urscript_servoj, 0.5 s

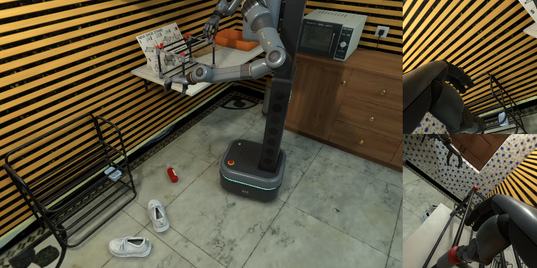R joints -53 128 14 121 15 30 53, 420 -210 1058, 6 21 -98, 29 93 22, 40, tips 18 18 124, 26 75 125, 6 75 125, -15 75 121. L joints -47 47 3 123 6 -12 39, 398 418 955, 40 -1 -92, -92 1 -40, 60, tips 17 -9 124, 27 -85 125, 6 -85 125, -16 -85 121. Torso joints 784. Base. Camera -220 1557 1642, 31 -74 -60, -93 -37 -2
servoj([-0.9248, 2.2316, 0.2438, 2.1101, 0.2672, 0.5157, 0.9302]) # right
rq_move(148) # right
set_thumb([0.018, 0.018, 0.124]) # right
set_index([0.026, 0.075, 0.125]) # right
set_middle([0.006, 0.075, 0.125]) # right
set_ring([-0.015, 0.075, 0.121]) # right
servoj([-0.8195, 0.8256, 0.0500, 2.1447, 0.1098, -0.2108, 0.6724]) # left
rq_move(97) # left
set_thumb([0.017, -0.009, 0.124]) # left
set_index([0.027, -0.085, 0.125]) # left
set_middle([0.006, -0.085, 0.125]) # left
set_ring([-0.016, -0.085, 0.121]) # left
set_torso([0.784])
set_base([0.000, 0.000, 0.0000])

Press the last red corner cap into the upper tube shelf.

servoj([-1.0607, 2.2997, 0.3296, 2.0722, 0.4108, 0.5014, 0.7912]) # right
rq_move(146) # right
set_thumb([0.015, 0.017, 0.123]) # right
set_index([0.026, 0.074, 0.125]) # right
servoj([-0.8015, 0.8346, 0.0427, 2.1389, 0.1144, -0.2252, 0.6762]) # left
rq_move(96) # left
set_thumb([0.017, -0.008, 0.124]) # left
set_ring([-0.016, -0.086, 0.121]) # left
set_torso([0.783])
set_base([0.000, 0.000, -0.0017])
